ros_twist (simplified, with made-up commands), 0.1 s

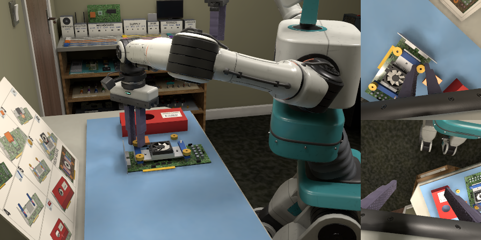R 339 -155 1126, 0 0 -100, 0 100 0, 128. L 496 205 909, 0 0 -100, 96 -28 0, 20. Base. Camera 137 1061 1393, 24 -88 -41, -97 -26 0

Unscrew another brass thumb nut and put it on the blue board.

right_twist: {linear: {x: 0.000, y: 0.000, z: 0.000}, angular: {x: 0.00, y: 0.00, z: 0.00}}
right_gripper: {position: 0.128}
left_twist: {linear: {x: 0.003, y: 0.004, z: 0.013}, angular: {x: -0.01, y: -0.01, z: 0.25}}
left_gripper: {position: 0.012}
cmd_vel: {linear: {x: 0.000, y: 0.000}, angular: {z: 0.00}}
